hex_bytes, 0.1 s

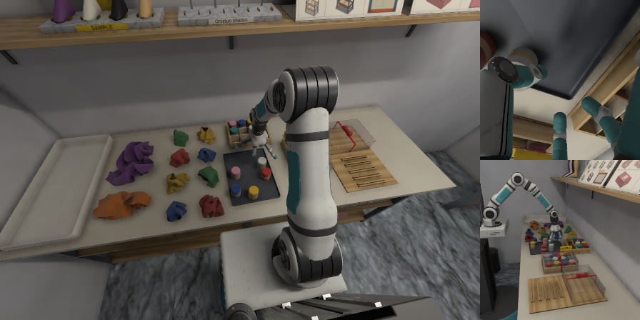R 90 745 619, 3 99 11, 28 -11 95, 57, tips 0 -37 146, 113 -36 129, 21 30 147, -22 30 146, -111 -36 131. Base. Camera 853, 0 81 59, 100 0 0

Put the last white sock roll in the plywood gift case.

75A77F8207FD7FB85BA36800800800800800800800800800800800800800800800800800800
